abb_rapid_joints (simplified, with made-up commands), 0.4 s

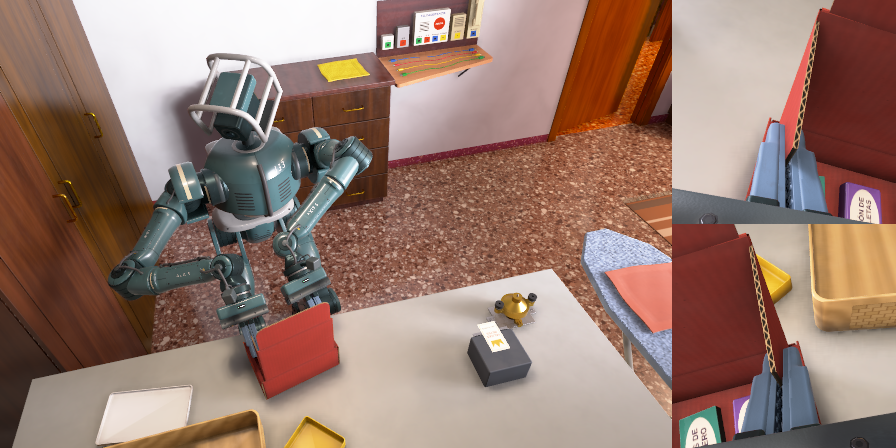R joints 77 42 -65 105 39 -79 57, 618 -189 920, 80 -1 -60, -1 -100 0, 2. L joints 122 0 -123 85 68 -63 102, 611 -18 919, 80 10 -59, 12 -99 0, 2. Torso joints 226. Base. Camera 1257 -236 1836, -69 29 -66, 42 91 -5
T_ROB_R: MoveAbsJ [76.9,42.1,-64.9,104.5,39.0,-78.6,57.5], v10, fine, tool0;
T_ROB_R: g_MoveTo 1.8;
T_ROB_L: MoveAbsJ [121.5,-0.2,-122.7,84.6,68.0,-63.5,101.9], v10, fine, tool0;
T_ROB_L: g_MoveTo 1.8;
Set_torso [225.5];
Set_base [0.0,0.0,0.0];

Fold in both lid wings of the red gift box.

T_ROB_R: MoveAbsJ [69.2,46.9,-68.0,113.9,18.3,-71.0,69.1], v100, fine, tool0;
T_ROB_R: g_MoveTo 0.0;
T_ROB_L: MoveAbsJ [120.6,-3.2,-128.1,93.2,49.3,-69.8,122.5], v100, fine, tool0;
T_ROB_L: g_MoveTo 0.5;
Set_base [0.0,0.1,0.0];
